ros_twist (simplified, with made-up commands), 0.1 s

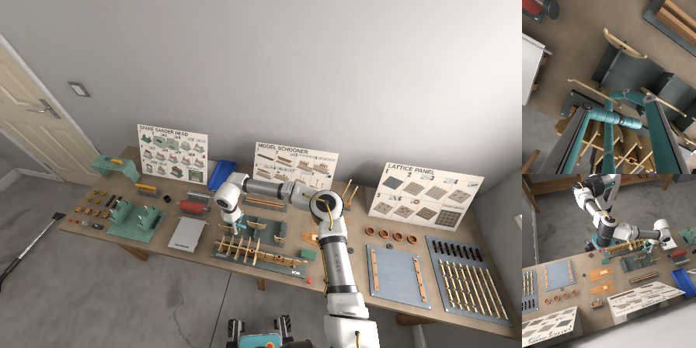R 550 93 68, 1 0 -100, -27 -96 0, 32, tips 0 53 154, 7 3 198, -6 3 198. Camera 113 -8 1029, 62 -4 -78, -6 -100 0

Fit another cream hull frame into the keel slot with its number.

twist: {linear: {x: 0.000, y: 0.000, z: 0.000}, angular: {x: 0.00, y: 0.00, z: 0.00}}
gripper: {position: 0.029}
thumb: {thumb_x: 0.000, thumb_y: 0.000, thumb_z: 0.000}
index: {index_x: -0.019, index_y: 0.008, index_z: -0.007}
middle: {middle_x: 0.013, middle_y: 0.020, middle_z: 0.000}
